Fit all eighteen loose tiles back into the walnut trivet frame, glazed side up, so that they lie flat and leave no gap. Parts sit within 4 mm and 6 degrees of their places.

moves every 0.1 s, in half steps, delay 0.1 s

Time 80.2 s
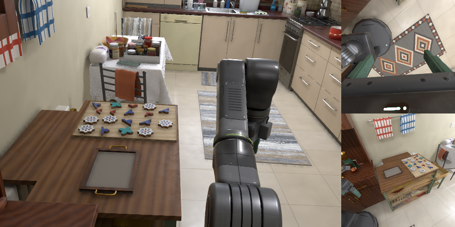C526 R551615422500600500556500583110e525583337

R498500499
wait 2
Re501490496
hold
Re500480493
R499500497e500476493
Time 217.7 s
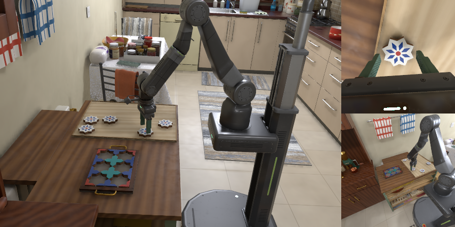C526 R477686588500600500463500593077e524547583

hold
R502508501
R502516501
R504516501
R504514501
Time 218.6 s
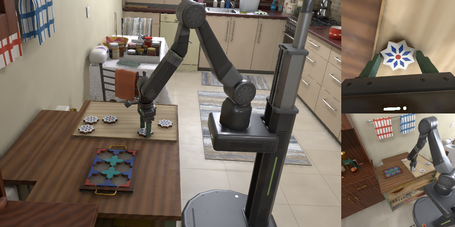C526 R477691588500600500463500593077e521550582

R500498500498500499482
hold
hold
hold
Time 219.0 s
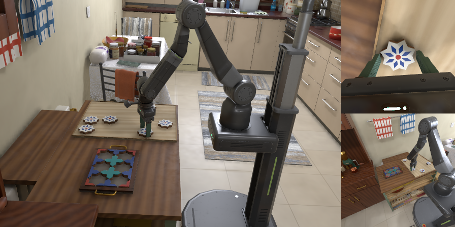C526 R477690588500600500463501593077e521550583

hold
hold
hold
hold
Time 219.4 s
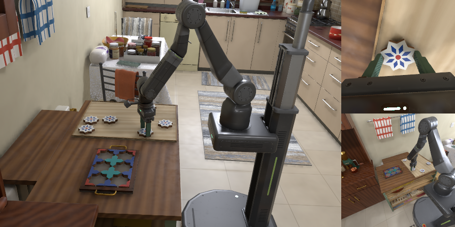C526 R477690588500600500463501593068e521550583

R502480501
R501464496
R492464466
R479478434
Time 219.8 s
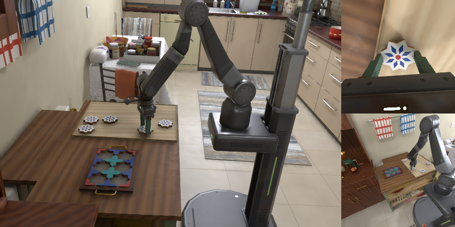C526 R477685585500600499463501593068e524547582

R472488412
R469492405
R470494404
R470498404
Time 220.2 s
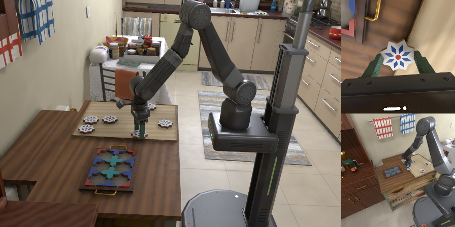C526 R470683565500600500463500593068e524550572

R470498404
R471500406
R470502411
R473504417
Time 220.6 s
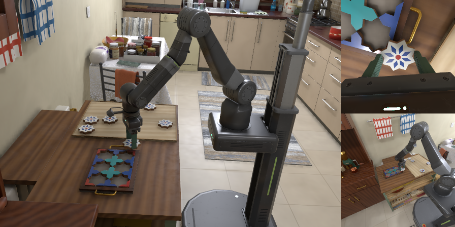C526 R463684545500600500463500593068e522556561

R480506436
R488506456
R494502480
R499500494
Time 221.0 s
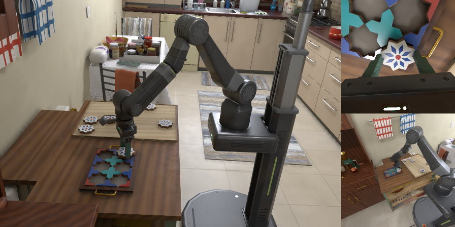C526 R460685534500600500463500593068e521560556

hold
hold
R501500503
R502504504
R502504504
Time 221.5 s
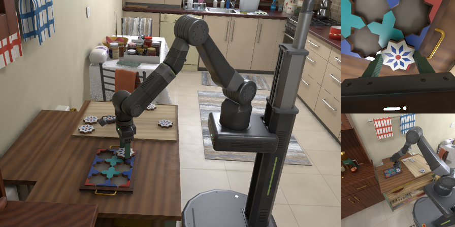C526 R459686534500600500463500593068e520561556

R501504503
R501504503
R502504501
R502504501
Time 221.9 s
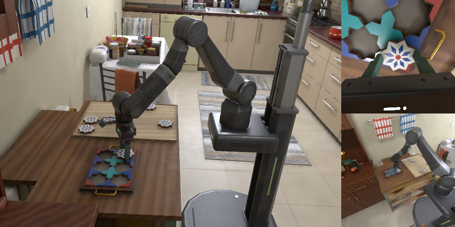C526 R459687534500600500463500593068e520562555

R502504501
R502502501
R503502502500498500510
R503502502500498500507
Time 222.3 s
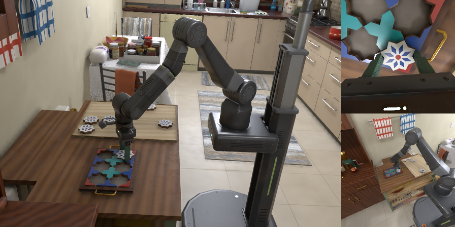C526 R459689534500600500463500593068e519562555

R502500501500500500500
hold
hold
hold
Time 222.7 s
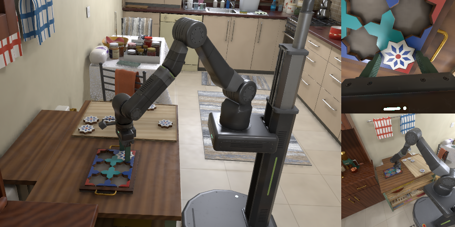C526 R459689534500600500462500593075e519562555

hold
hold
R497484515
R492472531500498500500
R483470556
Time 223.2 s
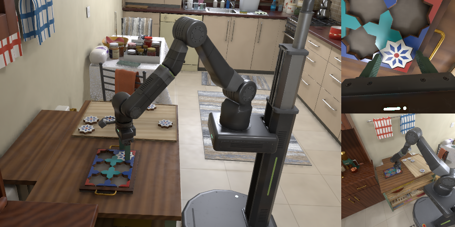C526 R458686537500600500462500592075e519561557

R474478579500498500500
R469484594
R467486601500498500500
R466490602
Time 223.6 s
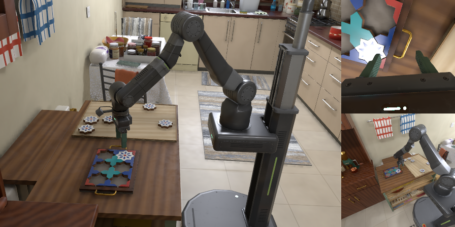C526 R452683556501600499460501592075e516558568

R466492602502498501500
R466496602
R466496602501498503500
R466498602499498502500
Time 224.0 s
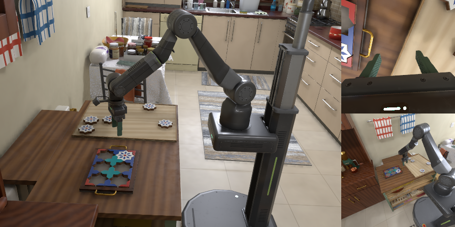C526 R444682578500600500459500591075e511559579

R467500601500496500500
R467504601
R467506601502498501500
R467506598502498501500
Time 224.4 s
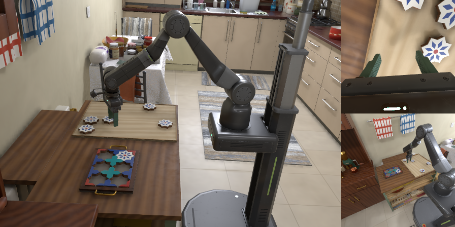C526 R436683599500600500457500590075e506563591

R470510593
R476514573500498500500
R483516551
R492510526502498501500
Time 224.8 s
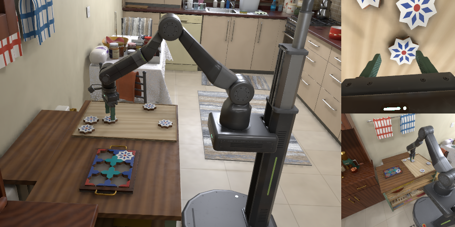C526 R431686615500600499456501590075e501568600

hold
hold
hold
hold
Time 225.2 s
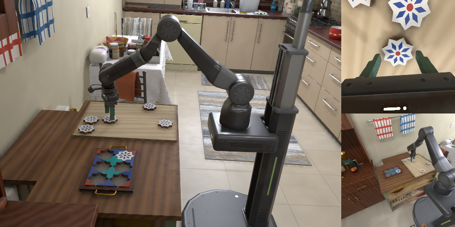C526 R430686617500600500455500589075e500568600

hold
R503508499
R503514499
R501516498
R501514498
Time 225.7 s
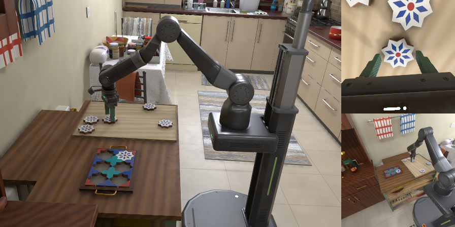C526 R430689616500600500455500589075e499570600

R502510501
R502504501
hold
R501500498500500500484
hold
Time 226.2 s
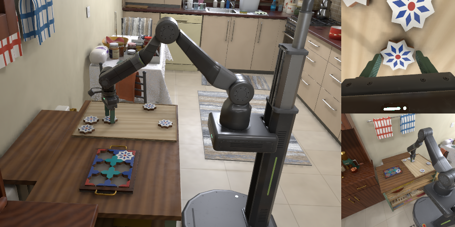C526 R430690617500600500455500589075e498571600

hold
hold
hold
hold
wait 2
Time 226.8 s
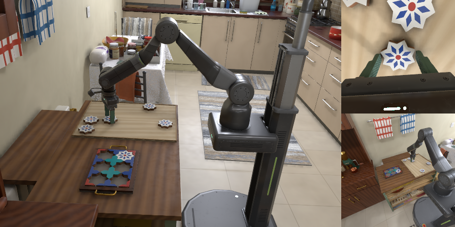C526 R430690616500600500455500589069e498571600

hold
hold
R503478499
R503462492
R506464461500502500500
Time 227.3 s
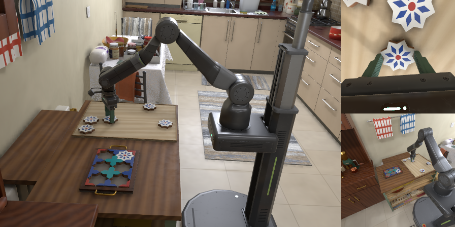C526 R430688616500600500455500589068e500569600

R510478423
R512488402500502500500
R513492396
R513494396500504500500
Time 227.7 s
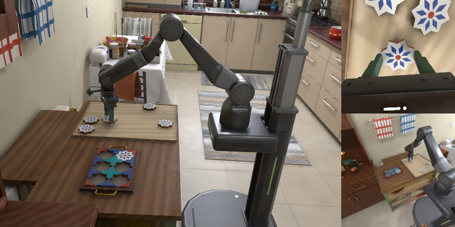C526 R432684600500600500457500590068e503565589

R512496395
R513498396497502501500
R513498396497502501500
R513498396500504500500
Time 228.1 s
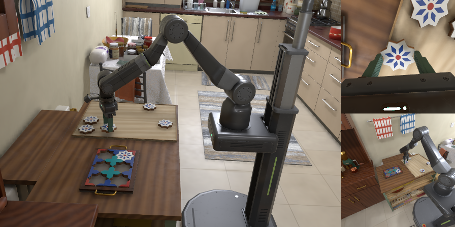C526 R435684577500600500459500591068e506565577

R513498396
R513500396500502500500
R513500396497502501500
R511502400497502501500
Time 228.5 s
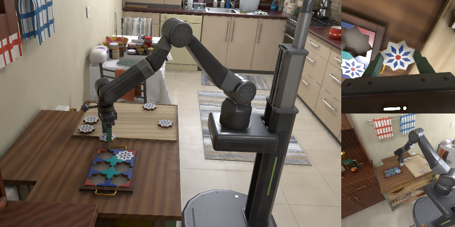C526 R437684554500600501461499592068e509567565

R510502408500502500500
R510506430500504500500
R508506452
R504502476
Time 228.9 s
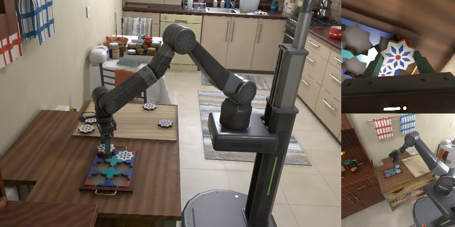C526 R439685536500600501463500593068e510571557

hold
hold
hold
hold
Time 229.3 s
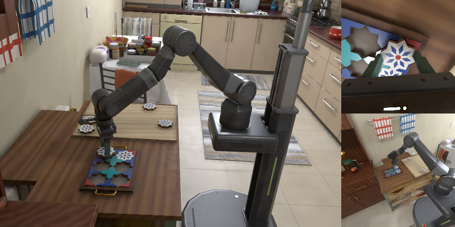C526 R439685534500600500463500593068e510571556

R502500501
R502504504
R502504504
R501504503
R502504501
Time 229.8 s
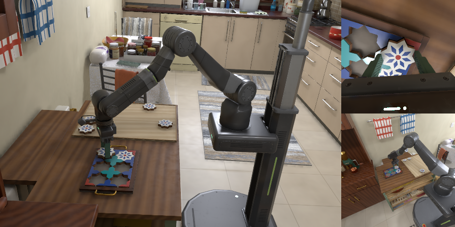C526 R439687534500600500463500593068e510571556

R502504501
R502504501
R502504501
R503502502
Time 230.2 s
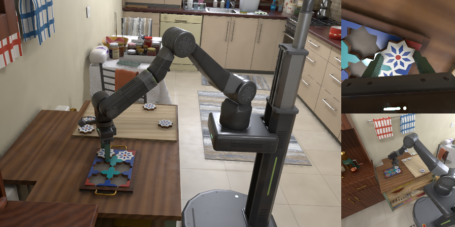C526 R439688534500600500463500593068e509572556

R503502502500500500510
R502500501500500500506
hold
hold
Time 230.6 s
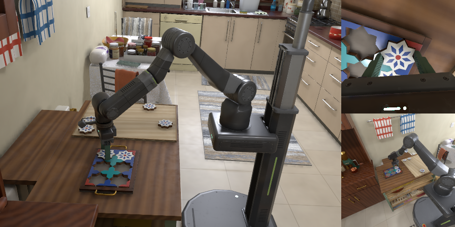C526 R439689534500600500463500593078e509573556

hold
hold
hold
hold
R498486513500498500500
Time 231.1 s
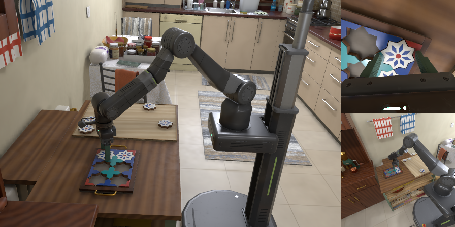C526 R439689534500600500463500593074e509573556

R491474528500496500503
R481470554500494500500
R471476577500494500500
R465482589500494500500
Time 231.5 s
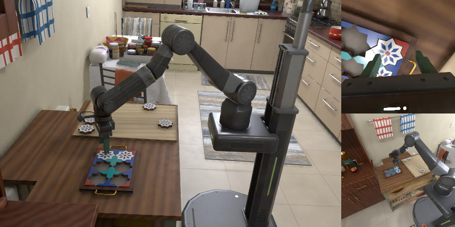C526 R435684545500600500459500591077e508570562

R463486596500494500500
R462490597500494500500
R462494597500494500500
R464496598500494500500
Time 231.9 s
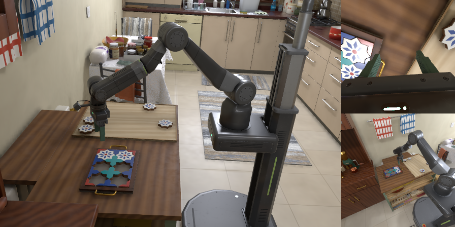C526 R427682565501600500455500589077e503571573

R462496597
R462498597501496503500
R462500597502494501500
R464502598500492500500
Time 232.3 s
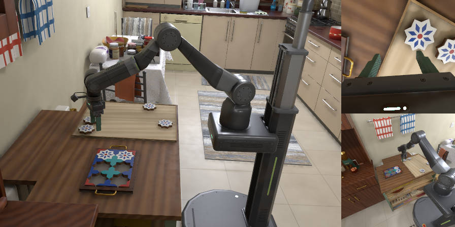C526 R418682586500600500451500587077e497575584

R462506597500494500500
R463508596500494500500
R466510588502494501500
R474514569501494503500
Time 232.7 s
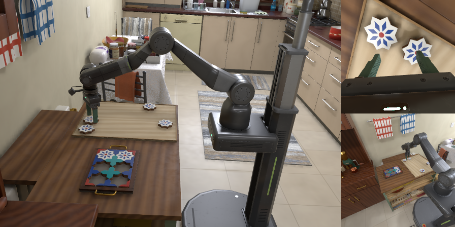C526 R410684607501600500447500585077e491582595

R484516547499494502500
R492510523
hold
R502498501
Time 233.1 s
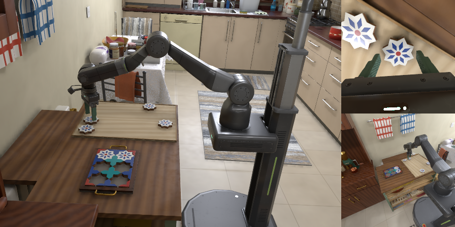C526 R407686613500600499445501583077e489586598

hold
hold
R503506499
R503512499
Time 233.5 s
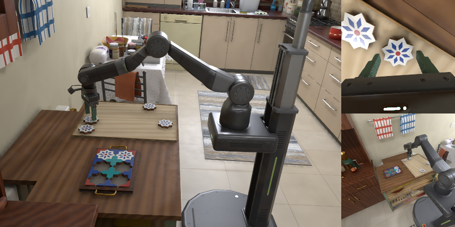C526 R407687613500600499445500584077e489586598

R503516499
R501514498
R503510499
R502504501
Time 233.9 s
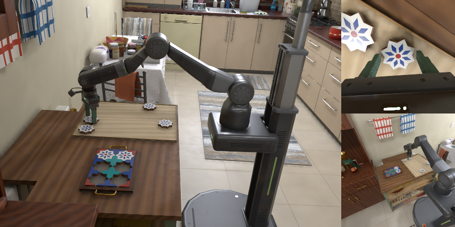C526 R407690613500600499445500584077e488588598

R502502501
hold
R503498499502500501482
hold
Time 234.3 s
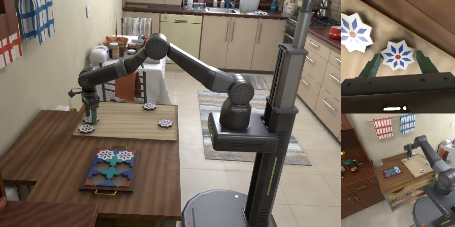C526 R407690613500600500445500584077e488588598

R501498498500500500500
hold
hold
hold
R503480499
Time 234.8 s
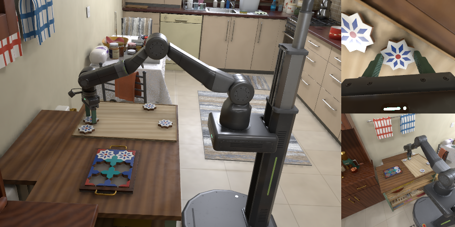C526 R407690613500600500445500584068e488588598

R504462491
R513462458500502500500
R523478422500504500500
R528488399500506500500
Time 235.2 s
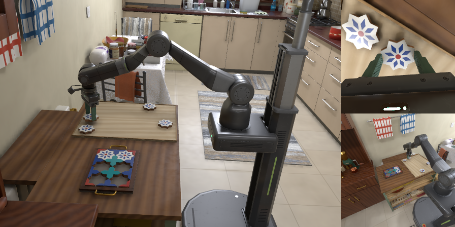C526 R409685607500600500446500584068e491582593

R530492393500506500500
R530494393500504500500
R532494394500504500500
R531496396500504500500
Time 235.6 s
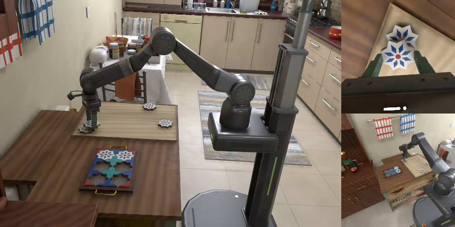C526 R415684584500600500449500586068e496577581

R531496396500504500500
R529496394498504499500
R529496394498506499500
R531498396
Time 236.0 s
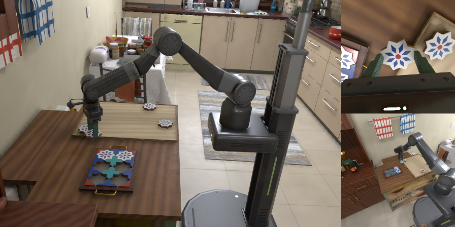C526 R421683561500600500452500588068e500576569

R532498394500504500500
R531498396499506502500
R531498396
R531500396498504499500
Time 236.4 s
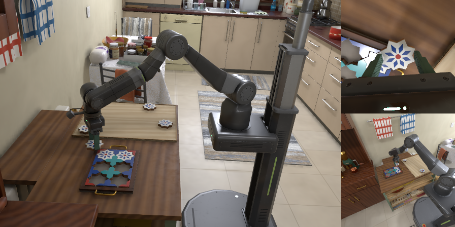C526 R428683538500600500456499590068e505577557

R531500396498506499500
R529500397
R529498397500504500500
R528502399500506500500
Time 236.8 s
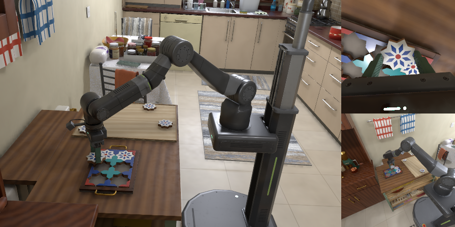C526 R434684515500600500459500591068e509581545

R527502405
R522504426497504501500
R516504451497504501500
R509502475
